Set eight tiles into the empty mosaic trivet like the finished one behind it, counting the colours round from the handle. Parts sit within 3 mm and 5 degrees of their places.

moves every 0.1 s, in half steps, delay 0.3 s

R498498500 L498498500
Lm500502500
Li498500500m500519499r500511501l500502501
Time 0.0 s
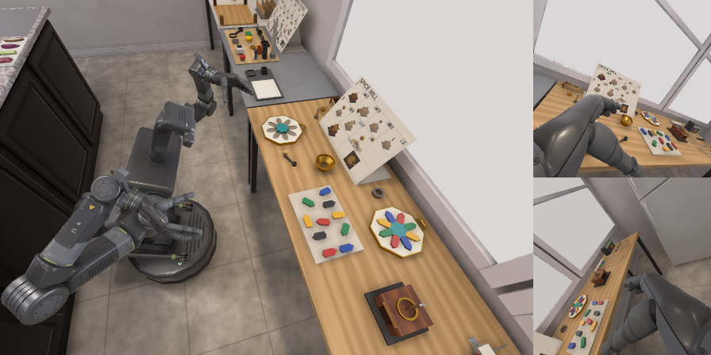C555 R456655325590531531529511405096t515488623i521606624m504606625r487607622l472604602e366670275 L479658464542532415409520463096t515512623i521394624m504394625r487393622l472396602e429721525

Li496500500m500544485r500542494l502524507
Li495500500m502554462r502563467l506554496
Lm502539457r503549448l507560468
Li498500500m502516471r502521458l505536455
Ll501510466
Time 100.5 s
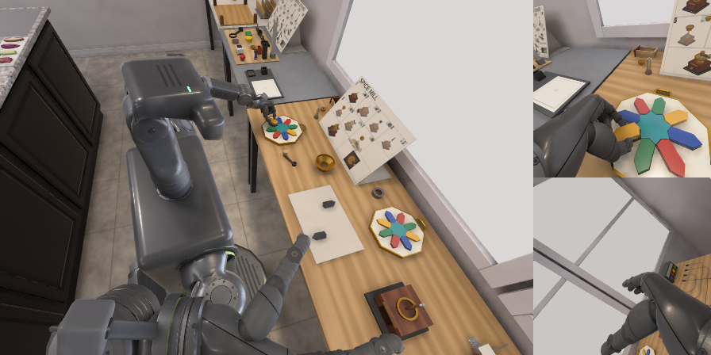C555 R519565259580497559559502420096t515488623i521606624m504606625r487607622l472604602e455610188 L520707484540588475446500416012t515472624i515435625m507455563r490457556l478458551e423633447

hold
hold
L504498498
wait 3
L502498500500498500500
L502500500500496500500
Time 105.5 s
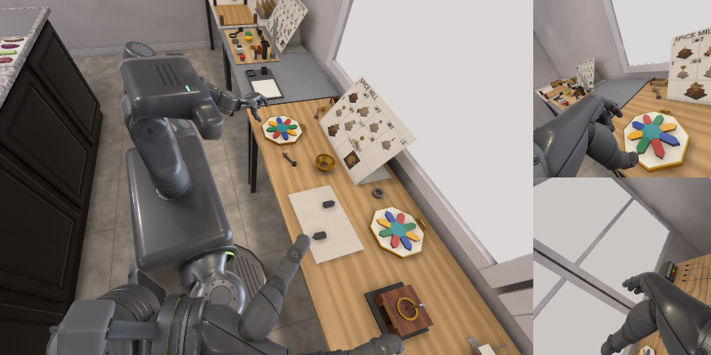C555 R519565259580497559559502420096t515488623i521606624m504606625r487607622l472604602e455610188 L506678463548587513464533413045t515494624i515412626m506456574r490460566l478461560e403612439

hold
hold
hold
hold
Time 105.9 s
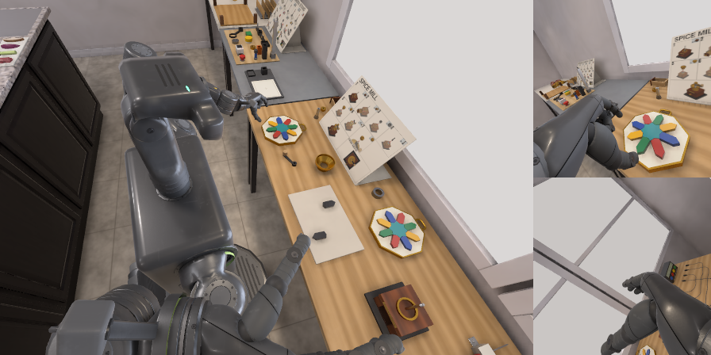C555 R519565259580497559559502420096t515488623i521606624m504606625r487607622l472604602e455610188 L506678463548587513464533412045t515494624i515412626m506456574r490460566l478461560e403612439

done
